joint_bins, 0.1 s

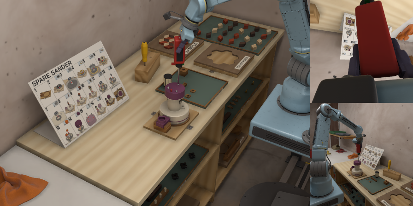R joints -67 22 -58 109 31 48 118, 525 204 1168, 36 25 -90, -57 82 0, 41. Torso joints 588. Base. Camera -187 1470 1948, 44 -67 -60, -84 -54 -1

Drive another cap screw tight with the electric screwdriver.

128 128 128 128 128 128 128 113 128 128 128 128
